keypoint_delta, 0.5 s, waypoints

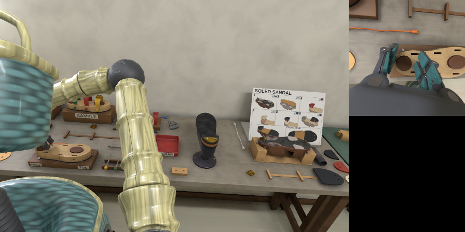R -550 694 808, 11 92 39, 96 0 -28, 52. Base. Camera 787, 4 53 84, 100 -7 0

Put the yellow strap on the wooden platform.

R633480616492498500487499517 B500500500
